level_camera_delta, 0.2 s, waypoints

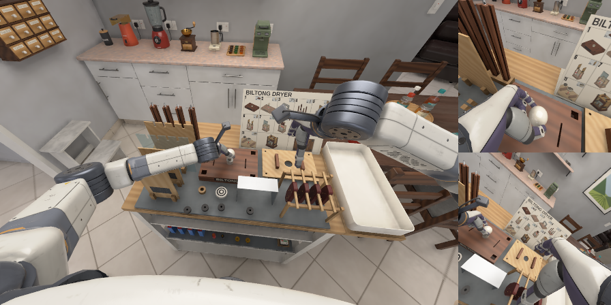R 185 355 323, 0 100 0, 11 0 99, 96, tips 15 -12 123, 21 106 124, 4 106 125, -13 107 122, -28 104 102. L -2 573 482, 61 77 18, 54 -24 -80, 23, tips 17 -20 125, 16 -72 125, 6 -45 63, -10 -43 56, -22 -42 50. Base. Head 6 50. Camera 692, 0 76 65, 100 0 0

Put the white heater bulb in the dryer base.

R500500500t500500500i500500500m500500500r500500500l500500500 L500500501499523500485t500485497i501513497m500500500r500501500l500500500 B500500500
